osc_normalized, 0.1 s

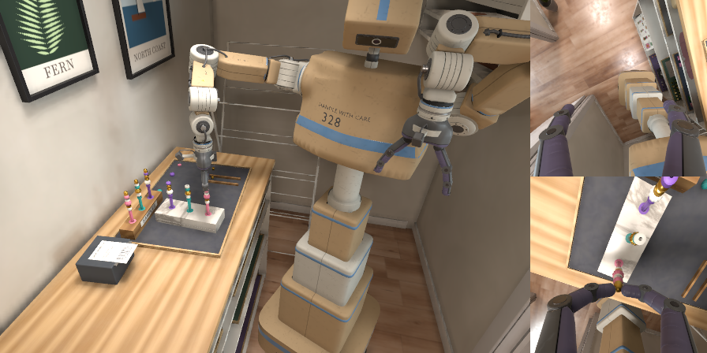R 384 -357 167, 0 0 -100, -73 -68 -1, 7, tips 0 -12 130, 0 11 130. L 334 238 418, 0 0 -100, 0 -100 0, 126, tips 0 75 146, 0 -74 147. Base. Camera 1030 307 806, -70 -46 -54, -57 82 4

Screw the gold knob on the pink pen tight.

[0.000, 0.000, 0.000, -0.002, -0.001, -0.321, 1.00, 0.000, 0.000, 0.000, 0.000, 0.000, 0.000, 0.000, 0.000, 0.000, 0.000, 0.000, 0.000, -1.00, 0.000, 0.000, 0.000, 0.000, 0.000, 0.000, 0.000, 0.000, 0.000]
